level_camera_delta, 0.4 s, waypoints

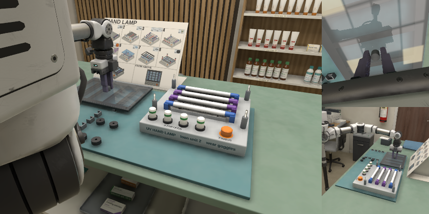R -208 349 798, 0 100 -1, 37 1 93, 23. Base. Camera 394, 0 48 88, 100 -1 0

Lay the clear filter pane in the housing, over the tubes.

R500489500500500500477 B500500500
